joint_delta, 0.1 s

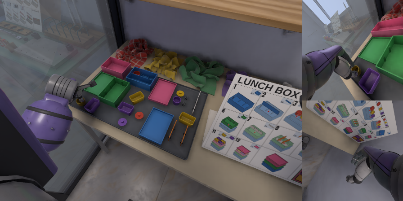R joints -13 147 23 132 114 -78 71, 261 -272 281, -79 -25 -55, 60 -48 -64, 46, tips 15 16 124, 21 78 125, 4 78 125, -12 79 122. L joints 7 22 23 118 -3 -81 47, 360 472 64, 6 7 -100, -52 -85 -9, 8, tips 15 -30 125, 16 -63 125, 6 -44 74, -10 -40 66. Torso joints 468. Base. Head 24 54. Camera 135 30 567, 54 24 -81, 41 -91 0

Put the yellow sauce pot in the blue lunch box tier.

R498501500499499501500499t500500501i500500500m500500500r500500500 L474499512492511534499501t500500500i500499500m500500500r500499500 B500500500 E500500
